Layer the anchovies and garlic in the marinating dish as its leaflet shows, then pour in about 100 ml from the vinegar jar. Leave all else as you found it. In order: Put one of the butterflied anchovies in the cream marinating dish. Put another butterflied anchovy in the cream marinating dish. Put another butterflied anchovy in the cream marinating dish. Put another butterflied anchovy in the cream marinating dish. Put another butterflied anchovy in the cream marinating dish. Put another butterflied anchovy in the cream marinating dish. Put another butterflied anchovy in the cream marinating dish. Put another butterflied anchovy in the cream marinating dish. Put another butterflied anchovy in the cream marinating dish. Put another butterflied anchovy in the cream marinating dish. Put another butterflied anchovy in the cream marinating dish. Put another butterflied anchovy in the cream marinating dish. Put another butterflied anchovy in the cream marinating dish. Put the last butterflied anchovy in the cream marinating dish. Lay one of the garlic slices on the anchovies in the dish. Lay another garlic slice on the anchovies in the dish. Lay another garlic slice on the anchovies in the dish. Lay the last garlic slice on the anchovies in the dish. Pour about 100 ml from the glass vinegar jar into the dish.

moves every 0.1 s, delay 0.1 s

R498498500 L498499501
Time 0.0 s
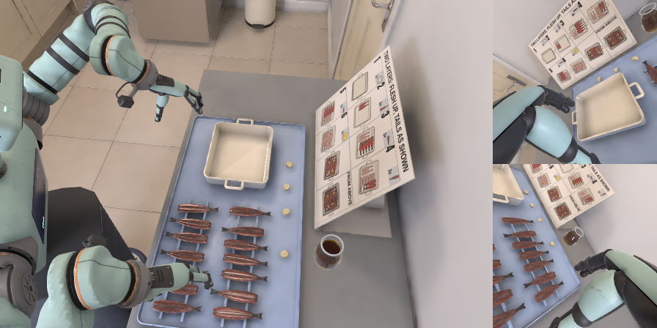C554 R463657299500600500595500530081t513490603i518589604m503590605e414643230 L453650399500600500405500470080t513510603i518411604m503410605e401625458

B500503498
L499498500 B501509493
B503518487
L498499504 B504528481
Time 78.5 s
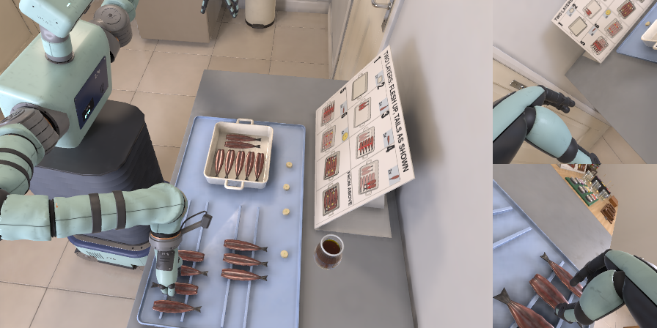C554 R454694313500600500489500401017t512519605i513561605m505536562e387626320 L471649506500600500402500520080t513510603i518411604m503410605e408630568

hold
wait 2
R499501500
R499505500
R499510500
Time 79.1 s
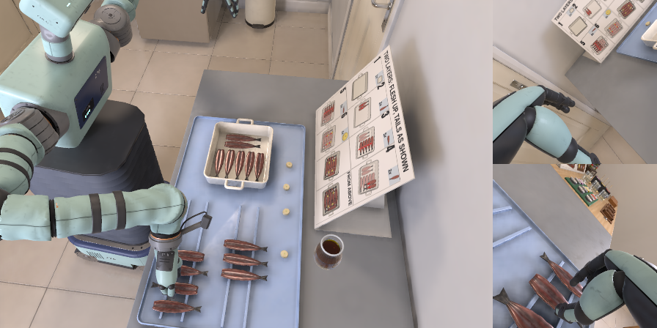C554 R454694313500600500489500401017t512519605i513561605m505536562e387626320 L471649506500600500402500520080t513510603i518411604m503410605e408630568

R499514500500501500500
R499512500
R499507500
R499502501
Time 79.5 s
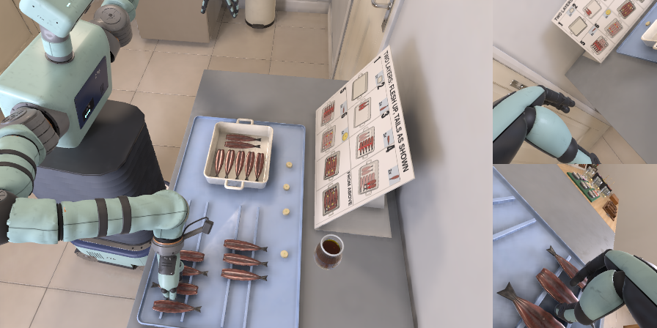C554 R454701313500600500488500401017t512519605i513561605m505536562e389628320 L472649506500600500402500520080t513510603i518411604m503410605e408630568

hold
hold
R499499500
hold
hold
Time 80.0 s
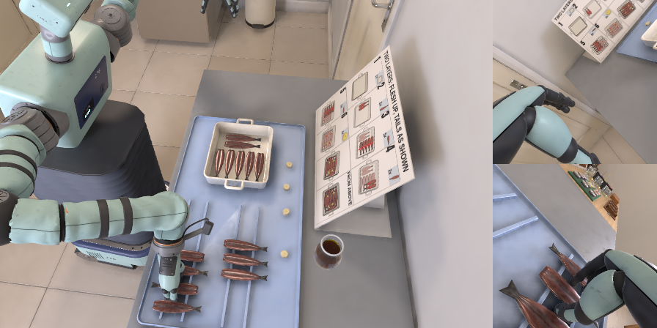C554 R454701313500600500488500401017t512519605i513561605m505536562e390629320 L472649506500600500402500520080t513510603i518411604m503410605e408630568

hold
hold
R499499500
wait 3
Rt500504500i500495500
Rt501505499i501496499
Rt500503500i500498500
Rt500502500i500498500
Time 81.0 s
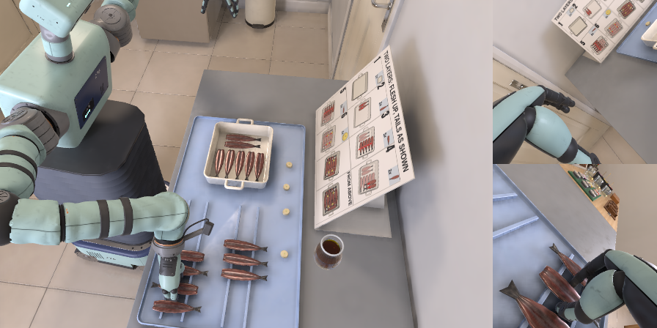C554 R454701313500600500488500401013t513521605i513558605m505536562e390629320 L472649506500600500402500520080t513510603i518411604m503410605e408630568

Rt500503500i500496500m500501499
Rt500503499m500500498
R499495500t500504499i500496499m500500498
R499488500i500496499m500500498
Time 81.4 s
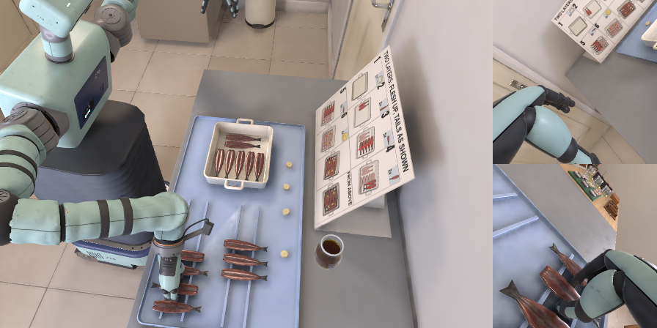C554 R454701313500600500488500401012t513522605i513557606m505537561e390629320 L472649506500600500402500520080t513510603i518411604m503410605e408630568

R500477503e499490504
R502466508499500500500e500485506
R507467519498500500500e509485510
R514479535496500501500
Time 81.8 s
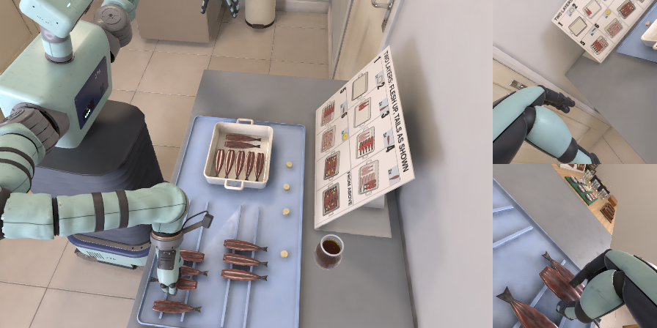C554 R455692315500600499488499401012t513523604i513556605m506537559e388625321 L472649506500600500402500520080t513510603i518411604m503410605e408630568

R519491545495500501500
R522496549495500501500
R521498549495500501500
R519498549495500500500
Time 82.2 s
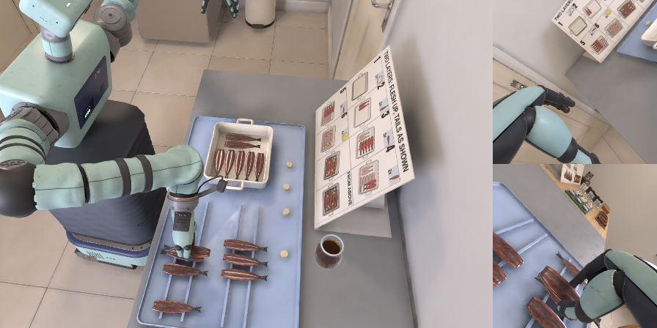C554 R464687335499600491488491401012t513523604i513556605m506537559e406618334 L472649506500600500402500520080t513510603i518411604m503410605e408630568

R519498548495500500500
R520499548496500501500
R521499548496500501500
R521499548495500500500
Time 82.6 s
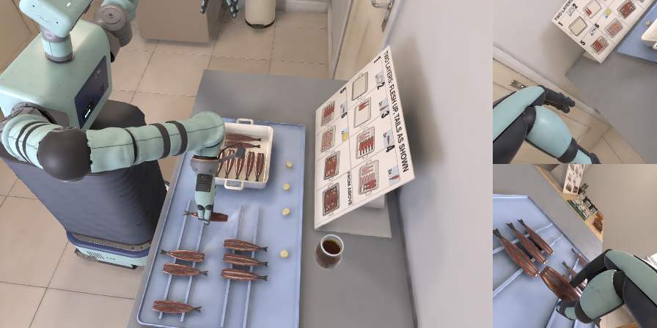C554 R473687357497599483488483402012t513523604i513556605m506537559e422618352 L471649506500600500402500520080t513510603i518411604m503410605e408630568

R520499548495500500500
R520499548495500500500
R519499546496499500500
R517501542497499500500
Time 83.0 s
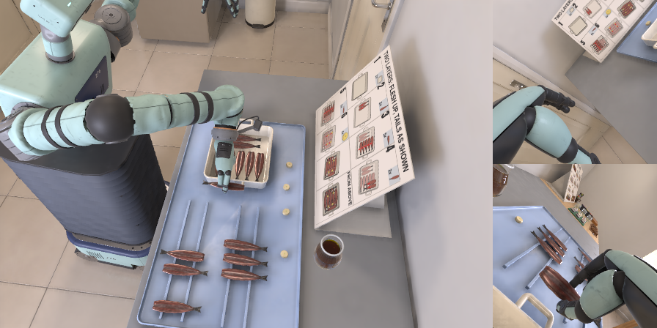C554 R483687379496597475488475404012t513523604i513556605m506537559e432621375 L472649506500600500402500520080t513510603i518411604m503410605e408630568

R514502533498500499500
R509503522499500499500
R504503511
hold
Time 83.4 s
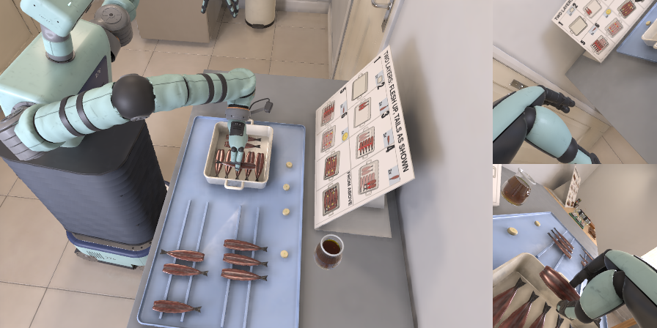C554 R488688391496596472488472405012t513523604i513556605m506537559e435625387 L472649507500600500402500520080t513510603i518411604m503410605e408630568

hold
hold
hold
R499501499
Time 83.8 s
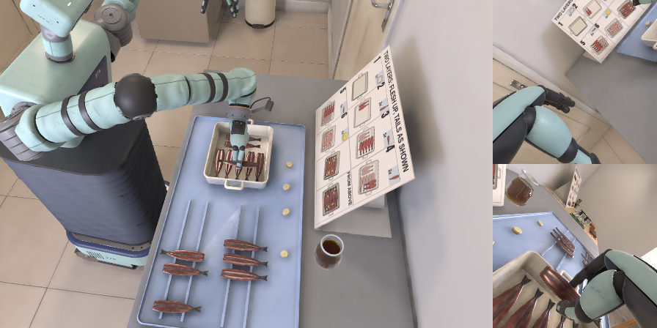C554 R489689392497596473488472405012t513523604i513556605m506537559e435625388 L472649506500600500402500520080t513510603i518411604m503410605e408630568

R499504498e502508496
R498508496
R498512494
R498513494
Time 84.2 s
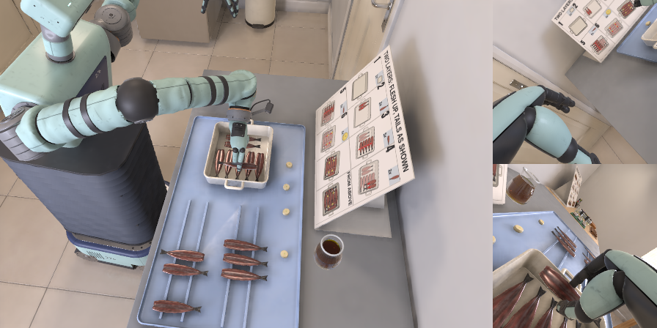C554 R489692391497596473488472405012t513523604i513556605m506537559e436628386 L472649506500600500402500520080t513510603i518411604m503410605e408630568

R498513495
R498509496
R498505497
hold
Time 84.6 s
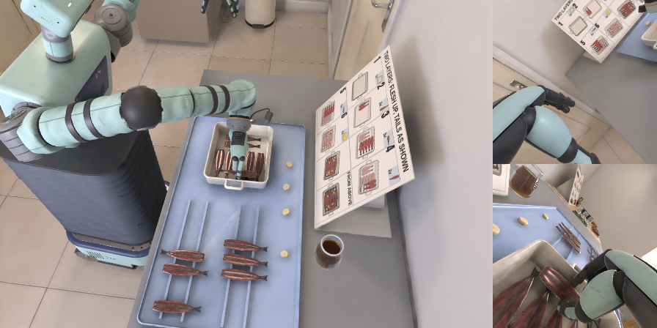C554 R488697390497596473488472405012t513523604i513556605m506537559e437631385 L472649506500600500402500520080t513510603i518411604m503410605e408630568

R499499499
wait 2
Rt500503499i501497499
Rt500501500i500499500
Rt500499500i500501500
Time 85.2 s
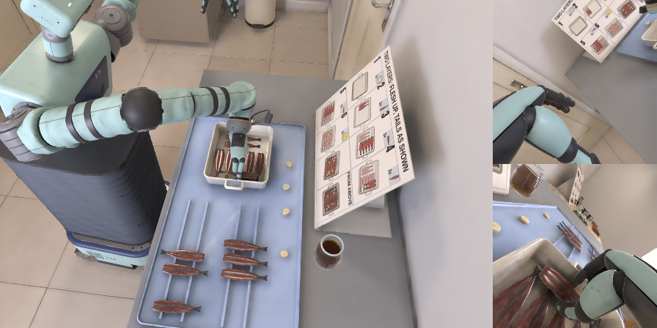C554 R488698389497596473488472405012t513522604i513556605m506537559e437631384 L472649506500600500402500520080t513510603i518411604m503410605e408630568

Rt500499500i500502500
Rt500498500i500502500
Rt500497500i500503500
Ri500502500m500500501
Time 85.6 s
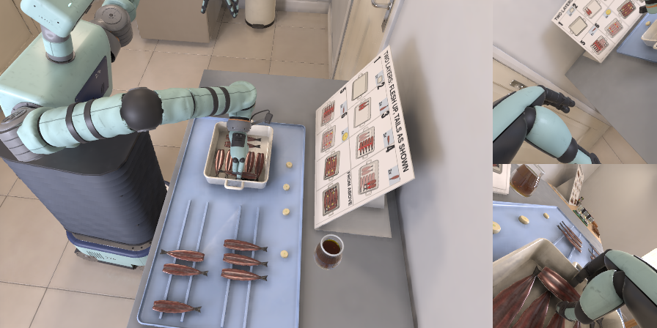C554 R488698389497596473488472405014t512521604i513558605m506537559e437631384 L472649506500600500402500520080t513510603i518411604m503410605e408630568

Rm500500502
R498498499
R499492501
R498484501
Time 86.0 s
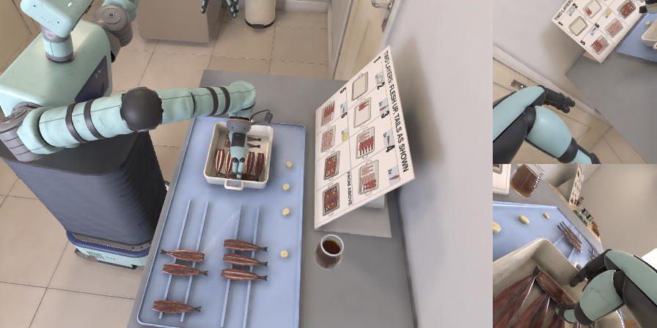C554 R488698390497596473488472405017t512519604i513559605m506536560e437631384 L472649506500600500402500520080t513510603i518411604m503410605e408630568

R493477494501500500500m500500501
R486475484503500500500
R479484469506500499500m500500501
R475495456507500499500
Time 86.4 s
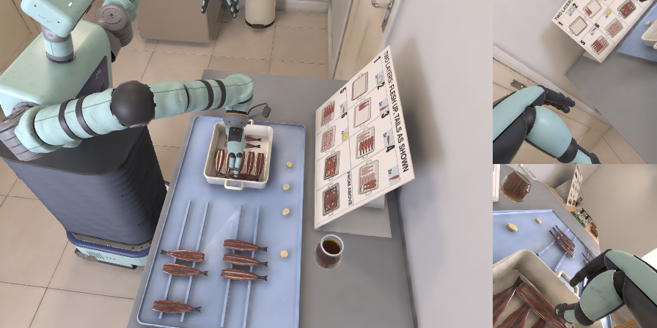C554 R486689387497597475488474404017t512519605i513560605m506536561e434624380 L472649507500600500402500520080t513510603i518411604m503410605e408630568

R473499451507501500500m500500501e479495442
R472500450507501500500
R472500451507501499500
R472500452507501499500
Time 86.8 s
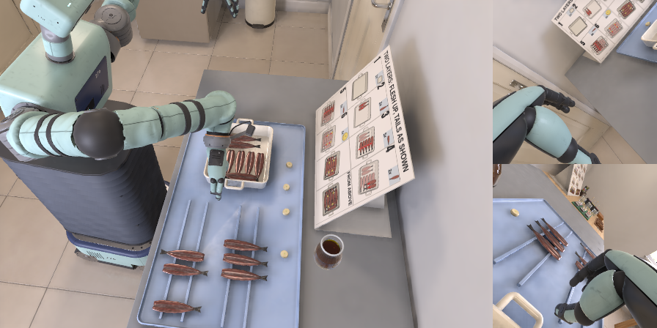C554 R475689367499599485488485402017t512518605i513560605m506536562e424619355 L472649506500600500402500520080t513510603i518411604m503410605e408630568

R472500451507501500500
R473501452506500500500
R475505456505500500500
R478509461504501500500
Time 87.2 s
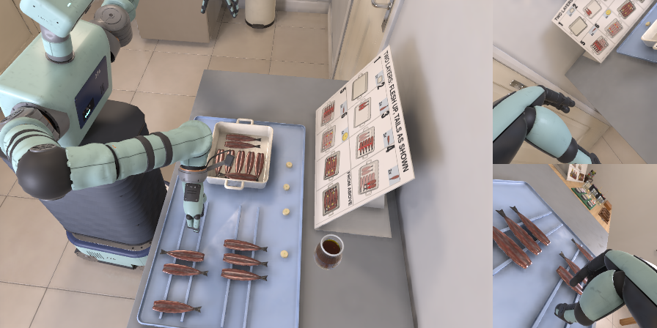C554 R463689346500600496487496401017t512518605i513560605m506536562e407620334 L471649506500600500402500520080t513510603i518411604m503410605e408630569

R484509472
R490507484
R495503493500500500500
hold
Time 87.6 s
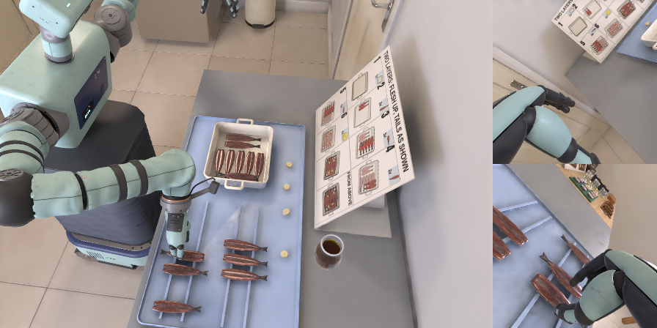C554 R457694333500600500487500401017t512518605i513560605m506536562e397623326 L471649506500600500402500520080t513510603i518411604m503410605e408630568

hold
hold
hold
R499502500
R499506501
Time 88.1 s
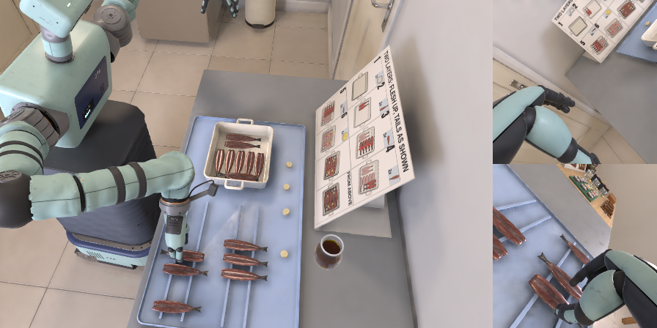C554 R456694333500600500487500401017t512518605i513560605m506536562e397623325 L472649506500600500402500520080t513510603i518411604m503410605e408630568

R499511501
R500514500
R500512500
R499507500
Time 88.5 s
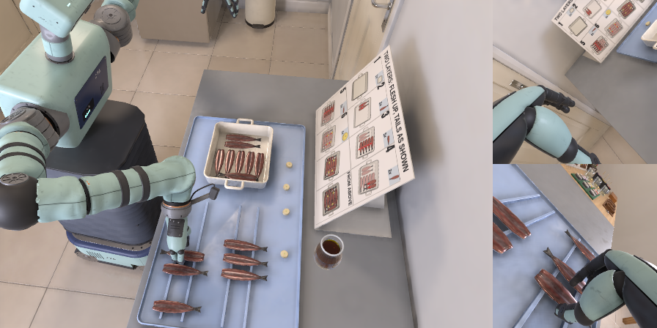C554 R457699333500600500487500401017t512518605i513560605m506536562e399625325 L472649506500600500402500520080t513510603i518411604m503410605e408630568

R498503500
hold
hold
hold
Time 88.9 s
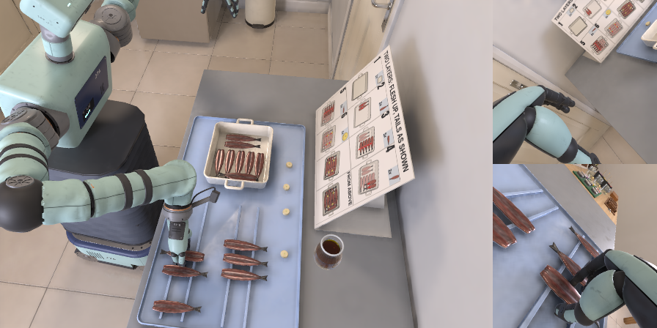C554 R456701333500600500487500401017t512518605i513560605m506536562e399626325 L471649506500600500402500520080t513510603i518411604m503410605e408630568

Rt501505500i500495500
Rt500504499i500497499m500500499
Rt500502500i500498500m499500500
Rt500501500i500499500
Rt500503500i500497500m500500499
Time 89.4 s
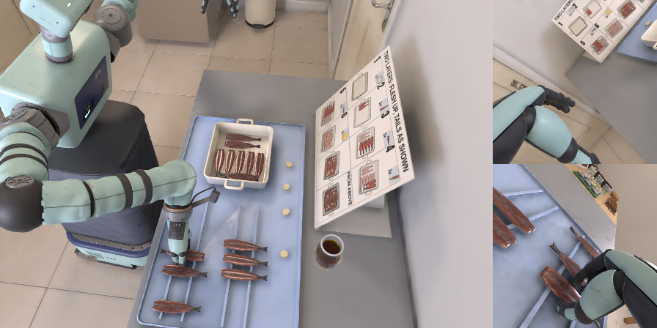C554 R456701333500600500487500401013t513522604i513558605m505536562e399626325 L472649506500600500402500520080t513510603i518411604m503410605e408630568

Rm500500498
R499495500i500496499
R499488500t500503499m500500498
R500478502m500500498
